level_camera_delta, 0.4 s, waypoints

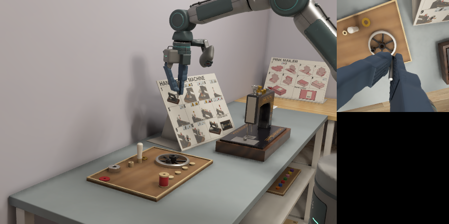R 50 260 1451, -1 100 -1, 90 1 44, 4. Base. Camera 521, 1 23 97, 100 -5 0

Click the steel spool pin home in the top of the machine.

R610462585501528499496
